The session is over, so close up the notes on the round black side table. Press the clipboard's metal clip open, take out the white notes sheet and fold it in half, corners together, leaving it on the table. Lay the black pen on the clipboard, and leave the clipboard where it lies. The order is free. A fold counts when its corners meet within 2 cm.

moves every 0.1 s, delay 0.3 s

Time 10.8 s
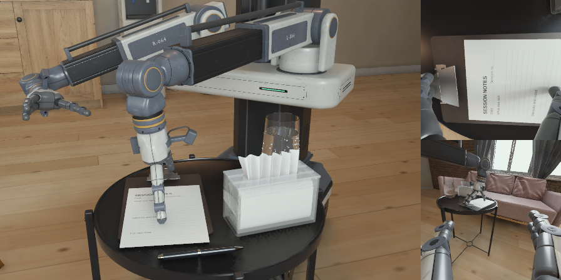C521 R405581505554507416418483445126t500425646i512574647m488574647e394569565 L478604437513599507505507400126t500600628i512403632m488401631e485541453

L502484483496498504500
L502487475496497506500i500493495
L503491469495496509500
L503495475496497507500t500501499
L502497488498499503500
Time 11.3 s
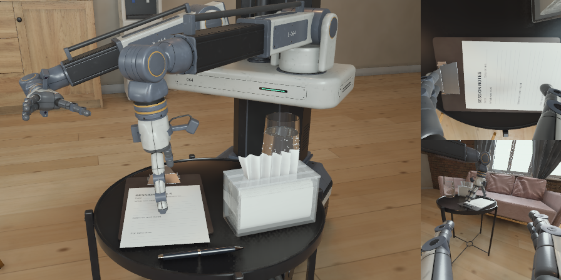C521 R405581505554507416418483445126t500425646i512574647m488574647e394568565 L479596431508600502507502400126t500595632i512406634m488405634e489534449

hold
hold
L500501501t500499501i500501501
L501508500501501502500t500498502m500501500
L501515500502501503500t500495504i500504503m500503502
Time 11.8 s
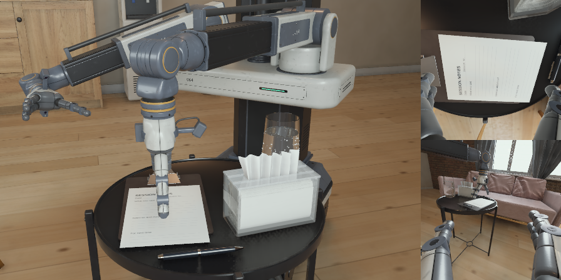C521 R405581505554507416418483445126t500425646i512574647m488574647e394568565 L479594422501600498511498401126t500597630i512404633m488404633e492533445

L502517499502501503500t500498501i500501500m500501500
L501516499501501503500t500500499
L501513500501501502500t500502499i500499499
L501509500
L501507500
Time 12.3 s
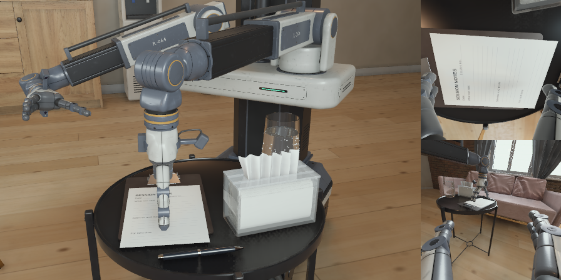C521 R405581505554507416418483445126t500425646i512574647m488574647e394569565 L479600422497600501509501400126t500593633i512407634m488406634e494538443

L500506501
hold
Lt500499500
hold
hold
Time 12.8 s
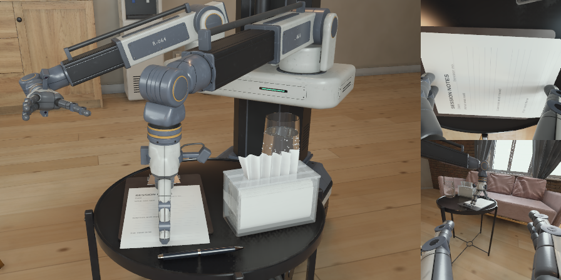C521 R405581505554507416418483445126t500425646i512574647m488574647e394569565 L479605422496600502509502400126t500596632i512405633m488406634e495542442

L501503499t500494504i500505503m500505503
L501502497t500488510i500513509m500512509
L501501496t500488509
L501501495t500488509i500512508
L501502495t500483510i500508505m500512507
L501502495i500515509m500512507
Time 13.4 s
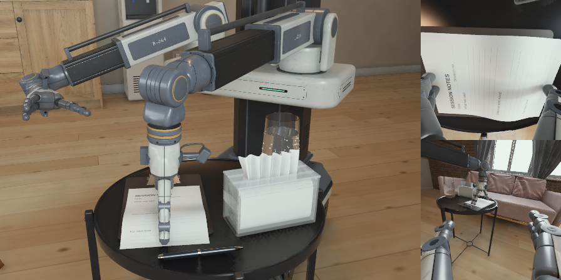C521 R405581505554507416418483445126t500425646i512574647m488574647e394569565 L479605421495600502509502400126t500593634i512407635m488408636e495542442

L501502496t500491505i500515508m500511506
L501502496m500510505
L501502496t500495503i500509505m500510505
L501501495t500496502i500508504
L502501495t500496502i500507504m500507503
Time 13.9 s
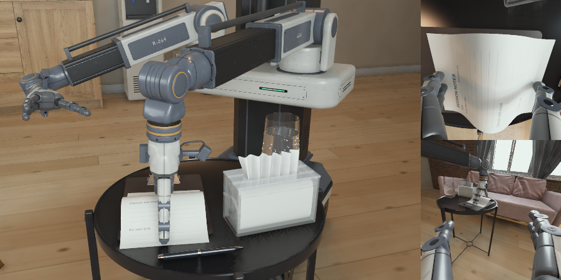C521 R405581505554507416418483445126t500425646i512574647m488574647e394569565 L480603419495600502509502400126t500582642i512417642m488418643e495540439

L502501495t500496502i500508503
hold
Lt500497501
Lt500499500i500503501m500501501
Lt500493502i500507503m500506502
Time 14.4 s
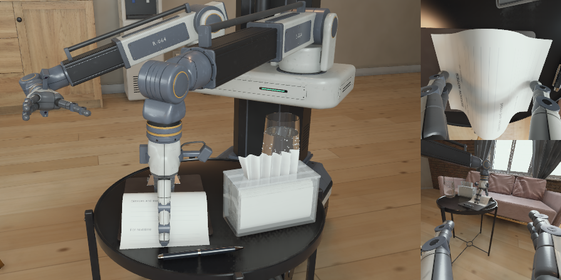C521 R405581505554507416418483445126t500425646i512574647m488574647e394569565 L480602416495600502509502400126t500577644i512422645m488424645e495540437

Lt500487505i500512505m500511504
Lt500485505i500515505m500513504
Lt500484505i500516505m500514504
Lt500488504
L501504500t500490503
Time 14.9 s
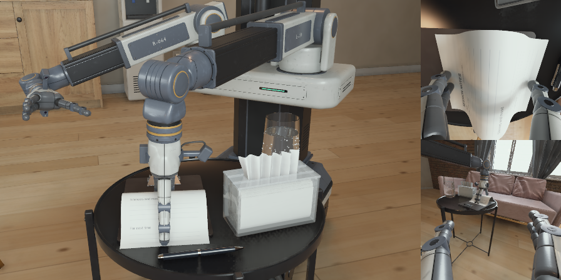C521 R405581505554507416418483445126t500425646i512574647m488574647e394569565 L480602416495600502509502400126t500573646i512425646m488427647e495539437

L501503499t500492502i500508502m500506501
L503502499
L504501499t500493501
L504500499t500493501i500506501m500504500
L504498498t500494501i500506501
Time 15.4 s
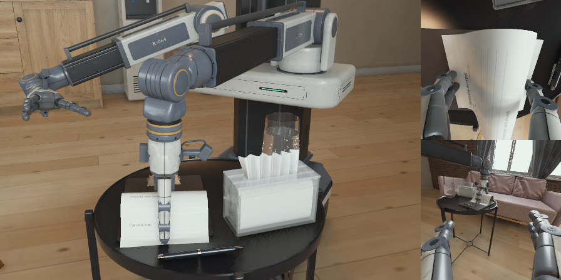C521 R405581505554507416418483445126t500425646i512574647m488574647e394569565 L480601415495600502509502400115t500567648i512433648m488436649e495539436

L504497498t500494500i500507500m500504500
L504496499t500494500i500506500m500503500
L502495500t500495499i500505500m500503500
L501495500t500496499i500504500m500504500
L500495500t500496499i500504499m500505499
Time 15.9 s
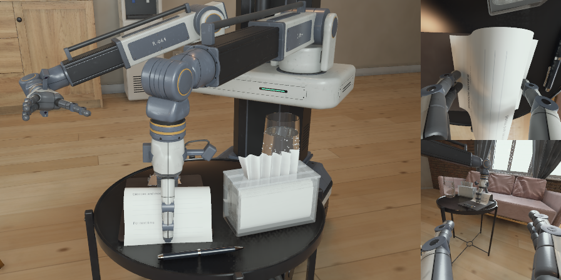C521 R405581505554507416418483445126t500425646i512574647m488574647e394569565 L482600414496600502509502400099t500558649i512442649m488442649e497538436

L500495500t500496499i500505499m500505499
L500495500t500495499i500505499m500505499
L501494501t500494499i500506499m500506499
L500493502t500494499i500506499m500506499
L499493503t500493499i500507499m500507499
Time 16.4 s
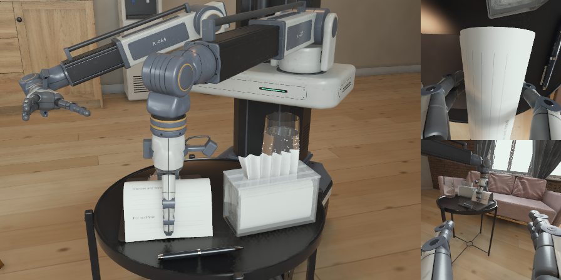C521 R405581505554507416418483445126t500425646i512574647m488574647e394568565 L482598414496600502509502400086t500551648i512448648m488448648e497536435

L499493504t500493498i500507499m500507499
L499492504t500492498i500508499m500508499
L499491504t500492499i500508500m500508500
L499491504t500490499i500511499m500511499
L499491504t500490499i500511499m500511499
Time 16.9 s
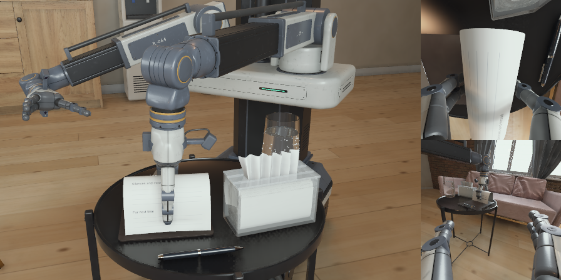C521 R405581505554507416418483445126t500425646i512574647m488574647e394569565 L482596415496600502509502400068t500542646i512457647m488457647e497534436

L499490504t500490499i500511499m500510499
L499489504t500491498i500509499m500509499
L499488504t500492498i500508499m500509499
L499488504t500492499i500508499m500508499
L499487504t500494499i500507499m500507499
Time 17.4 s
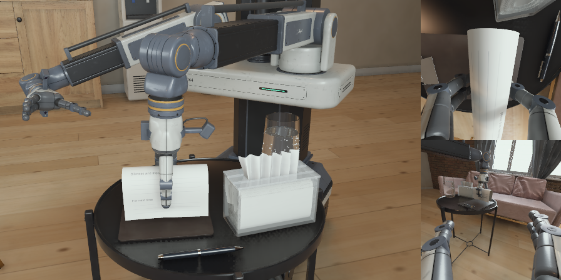C521 R405581505554507416418483445126t500425646i512574647m488574647e394569565 L481591417496600501509502400038t500527644i512472645m488472646e496530439

L499486504t500495500i500506500m500506500
L499485504t500495500i500505500m500505500
L499485504t500495500i500505500m500505500
L500486504t500495499i500505499m500505499
L500486504t500496499i500505499m500505499
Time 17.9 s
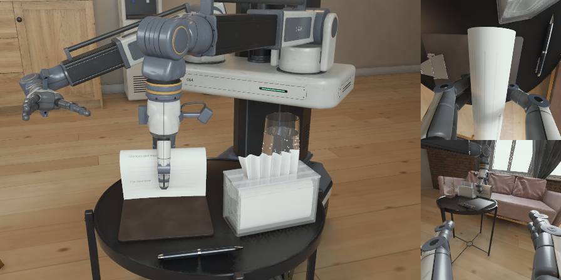C521 R405581505554507416418483445126t500425646i512574647m488574647e394569565 L480585419496600501509502400021t500519643i512481645m488481645e496525440

L499488504t500496499i500505499m500504499
L500493502m500503500
L500497501t500497500i500503500m500503500
Lm500503500
Lt500497500i500502500m500503500
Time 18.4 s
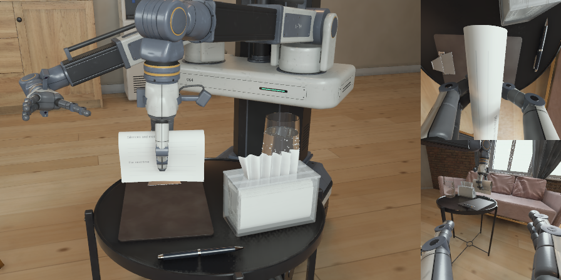C521 R405581505554507416418483445126t500425646i512574647m488574647e394569565 L480578421496600501508502400008t500512642i512488644m488487644e495519442

Lt500497500i500503500m500503500
Lm500503500
Lt500497500i500503500
Li500503500m500503500
Lt500497500i500503500
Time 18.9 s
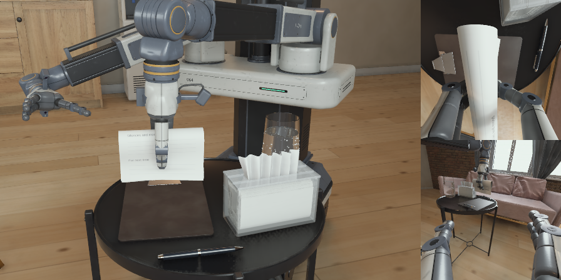C521 R405581505554507416418483445126t500425646i512574647m488574647e394569565 L479578421496600502508502400000t500508642i512491644m488492644e495519442

Lt500497499i500503499m500503499
Lt500496499i500504499m500504499
hold
hold
R503496498500499501500t500501500i500499500m500499500 L501496501500500501500t500496499i500504499m500504499
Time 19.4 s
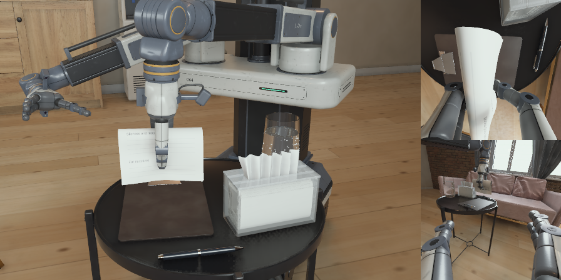C521 R405581505554507416418483445126t500425646i512574647m488574647e394569565 L479578421496600502508502400000t500507642i512493644m488493644e495519442

R516483485499494505500t500509500i500491500m500491500 L503481505497501504500
R529468471499489509500t500512500i500488500m500488500 L505466510493502507500
R535462465499486511500t500511500i500489500m500489500 L507459513492503508500t500497499i500503499m500503499
R535462464499485511500t500508499i500490499m500490499 L506459513492504508500t500499500i500502500m500502500
R535462464499486511500t500507500i500489500m500489500 L506463513492504508500t500500501i500501500m500501500
